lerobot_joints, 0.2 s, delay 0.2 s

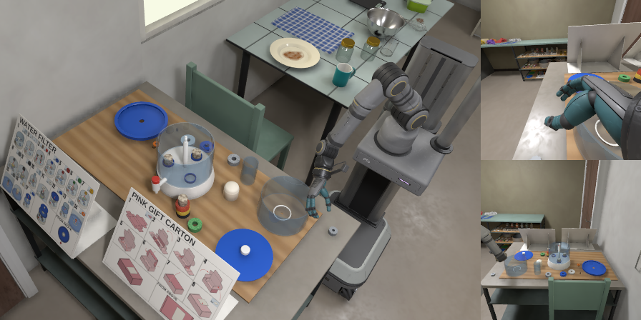R joints 30 36 0 122 113 46 -96, 502 -63 139, 28 68 -67, 93 -37 1, 44, tips 13 11 105, 20 68 105, 6 68 105. Torso joints 579. Base. Camera 1409 87 1317, -58 -32 -75, -59 80 11
{"j1.pos": 29.5, "j2.pos": 36.4, "j3.pos": 0.5, "j4.pos": 121.7, "j5.pos": 113.5, "j6.pos": 46.4, "j7.pos": -95.7, "grip.pos": 55, "thumb_x.pos": 12.8, "thumb_y.pos": 10.9, "thumb_z.pos": 104.5, "index_x.pos": 19.7, "index_y.pos": 67.8, "index_z.pos": 105.2, "middle_x.pos": 5.7, "middle_y.pos": 68.1, "middle_z.pos": 105.2, "t1.pos": 579.4, "forward.pos": 0.0, "left.pos": 0.0, "turn_left.pos": 0.0}

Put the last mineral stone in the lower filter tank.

{"j1.pos": 26.9, "j2.pos": 33.0, "j3.pos": -0.4, "j4.pos": 118.5, "j5.pos": 115.3, "j6.pos": 36.8, "j7.pos": -93.5, "grip.pos": 56, "thumb_x.pos": 12.1, "thumb_y.pos": 10.6, "thumb_z.pos": 104.7, "index_x.pos": 19.7, "index_y.pos": 67.5, "index_z.pos": 104.9, "middle_x.pos": 5.8, "middle_y.pos": 68.3, "middle_z.pos": 105.2, "t1.pos": 579.4, "forward.pos": 0.0, "left.pos": -0.1, "turn_left.pos": 0.0}
